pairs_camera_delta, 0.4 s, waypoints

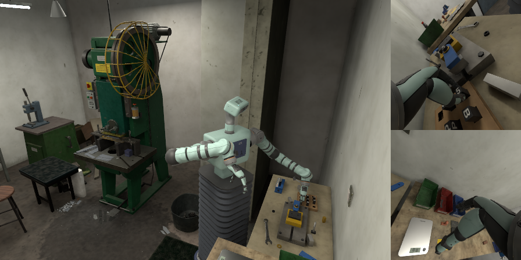R 212 277 1229, 0 93 36, 55 30 -78, 81, tips 13 -10 103, 18 89 104, 3 90 105. L 789 530 1855, 0 93 37, 32 -35 88, 4, tips 13 -27 104, 13 -52 105, 5 -37 61. Base. Camera 2083, 0 -93 -37

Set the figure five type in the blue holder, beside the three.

R: position x=+0 y=+0 z=+0 | L: position x=+0 y=-33 z=-13 grip=-4 thumb thumb_x=+1 thumb_y=-13 thumb_z=-4 index index_x=+2 index_y=+13 index_z=-5 middle middle_x=+0 middle_y=+0 middle_z=-4 | base forward=+0 left=+0 turn_left=+0.0
